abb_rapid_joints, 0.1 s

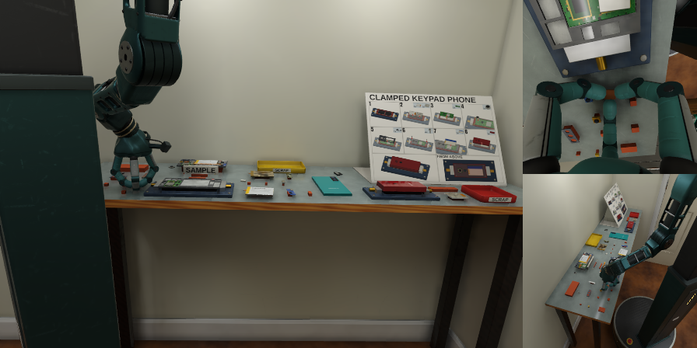R joints -94 2 76 -41 -77 -86, 130 304 4, 0 0 -100, -99 -16 0, 13, tips 0 -15 137, 14 8 137, -12 7 137. Torso joints 791. Base. Camera -186 -543 296, 65 71 -28, 75 -67 3
MoveAbsJ [-93.8,1.6,76.1,-41.0,-77.2,-85.9], vmax, fine, tool0;
g_MoveTo 13.0;
Set_thumb [0.0,-14.8,136.7];
Set_index [13.7,7.9,136.9];
Set_middle [-11.9,6.8,136.8];
Set_torso [790.9];
Set_base [0.0,0.0,0.0];

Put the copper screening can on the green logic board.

MoveAbsJ [-93.7,0.4,82.3,-40.4,-81.0,-89.3], vmax, fine, tool0;
g_MoveTo 0.0;
Set_thumb [0.0,-12.2,135.1];
Set_index [7.9,5.0,132.8];
Set_middle [-7.8,4.8,133.9];
Set_base [-0.2,0.0,0.0];
